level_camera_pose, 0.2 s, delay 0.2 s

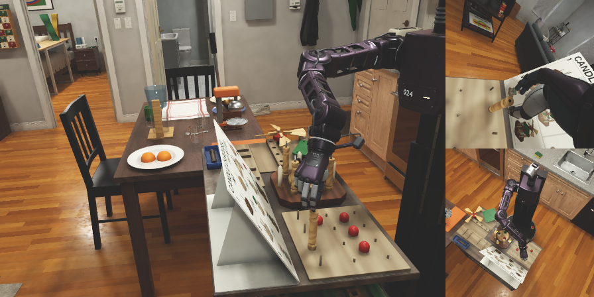R 193 469 725, -1 100 0, -58 0 -81, 35, tips 12 16 105, 20 63 105, 5 63 106, -8 33 55, -18 32 49. Base. Camera 617, -2 40 91, 100 5 0
R548617431499600500442500419035t500500500i500500500m500500500r500500500l500500500 B500500500

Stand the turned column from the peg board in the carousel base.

R548626431499600500442500419035m500500499r500500499l500500499
